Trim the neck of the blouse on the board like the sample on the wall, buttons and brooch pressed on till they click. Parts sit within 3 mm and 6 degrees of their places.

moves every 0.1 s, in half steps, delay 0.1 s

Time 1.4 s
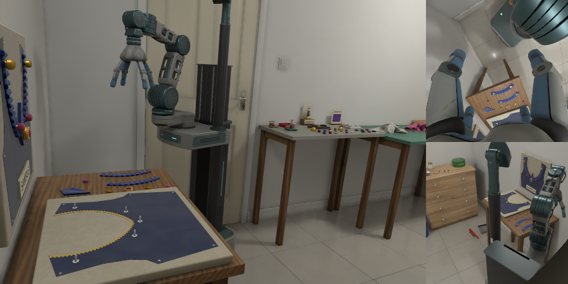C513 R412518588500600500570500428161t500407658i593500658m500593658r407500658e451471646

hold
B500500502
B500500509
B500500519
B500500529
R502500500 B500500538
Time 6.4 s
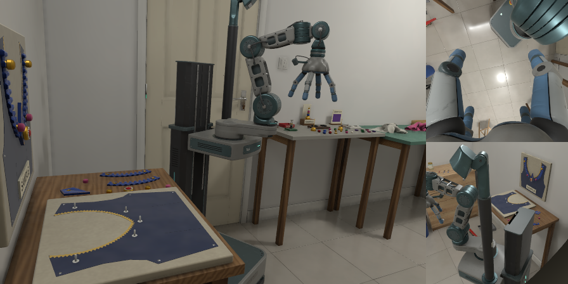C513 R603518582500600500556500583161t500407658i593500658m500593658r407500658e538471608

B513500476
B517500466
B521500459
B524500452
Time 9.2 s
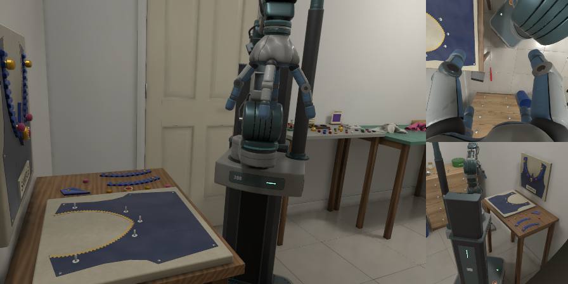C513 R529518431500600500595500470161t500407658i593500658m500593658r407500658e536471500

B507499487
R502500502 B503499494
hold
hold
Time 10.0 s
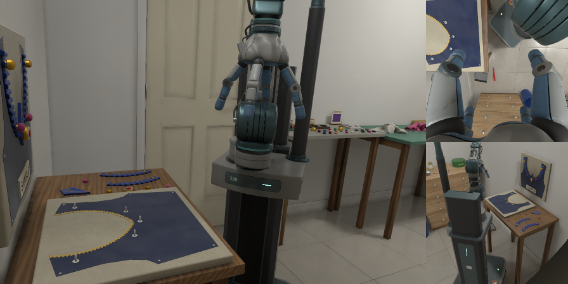C513 R523519428500600500594500466161t500407658i593500658m500593658r407500658e533471497

R432532529500506500500t500511500i489500500m500489500r511500500
R409542535500510500500t500511499i490500499m500490499r510500499
R396548542500512500500t500511500i489500500m500489500r511500500
R391552545500512500500t500511500i489500500m500489500r511500500
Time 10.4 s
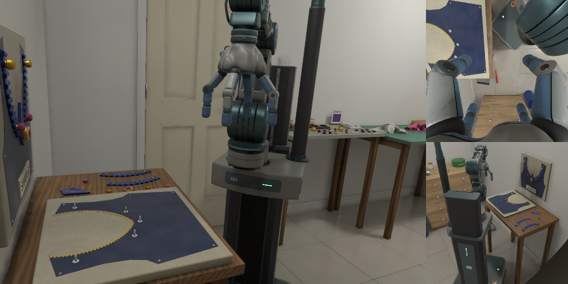C513 R510525433500600500593500462138t500422658i579500658m500579658r421500658e531473501

R391552545500512500500t500512500i489500500m500489500r511500500
R391552545500512500500t500512500i489500500m500489500r511500500
R391550545500512500500t500511500i489500500m500489500r511500500e475492487
R391550545500512502500t500512500i489500500m500489500r511500500e468488482
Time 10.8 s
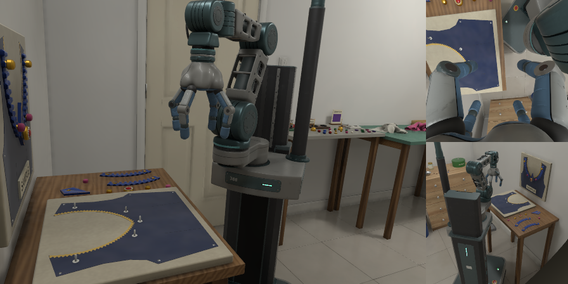C513 R487536442501600500589499454110t500437658i566500658m500566658r434500658e529473501

R391552545500512502500t500512500i489500500m500489500r511500500
R391552545500512502500t500512500i488500500m500488500r512500500
R391552543501512504500t500506500i488500500m500488500r512500500
R393550543501512504500t500505500i489500500m500489500r511500500
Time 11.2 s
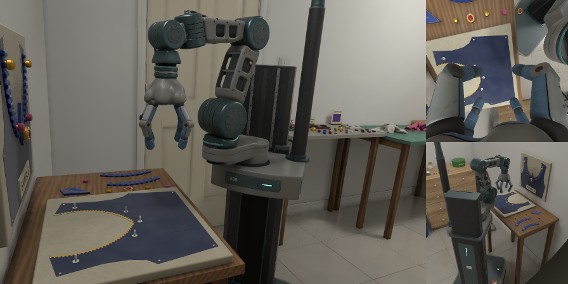C513 R468545451502600500585499448086t500450658i555500658m500555658r445500658e520470496

R391550543500512502500t500504500i494500500m500494500r506500500
R389552544500512502500t500505499i494500499m500494499r506500499
R391552543501510504500t500514496i481500494m500481494r519500494
R391552543501510504500t500501500i499500500m500499500r501500500
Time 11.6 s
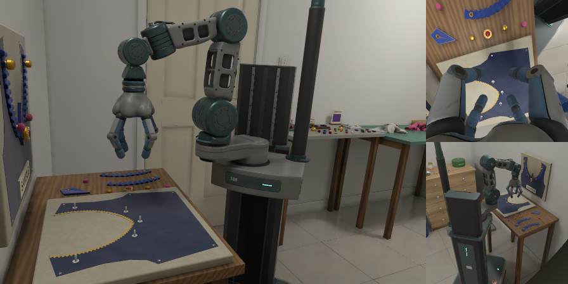C513 R442558461502600500580499440067t500458658i543500658m500543658r457500658e502467491

R391552543500512502500t500497501
R389552544500512502500
R389552544501512504500
R391552543501512504500
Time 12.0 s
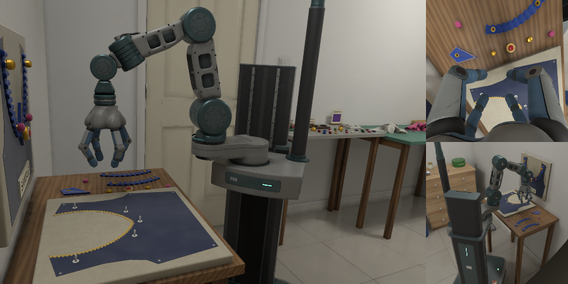C513 R420568471502600500574499433063t500459657i541500657m500541657r459500657e479469490

R394554541500512502500
R409558533500510502500
R432558525501506504500
R462546512501504504500
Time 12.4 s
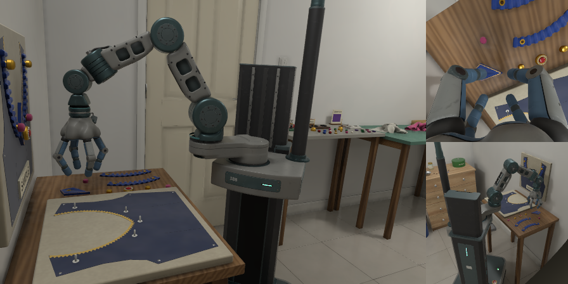C513 R399580479502600500569499427065t500458657i542500658m500542658r458500658e459478492

R486530503
R497516496
R502510498
hold
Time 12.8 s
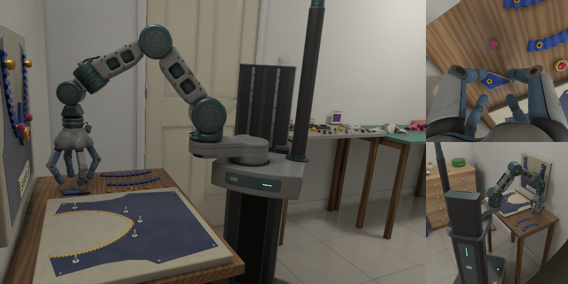C513 R394587481500600500567500426065t500458657i542500658m500542658r458500658e453482492

hold
R500500498
hold
hold
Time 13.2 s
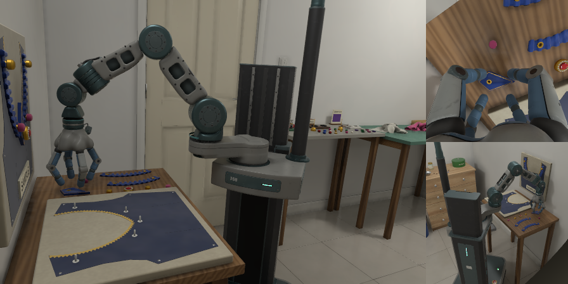C513 R394588481500600500567500426065t500458657i542500658m500542658r458500658e452482492

hold
R496506499
R491514498
R491526496
R493534495
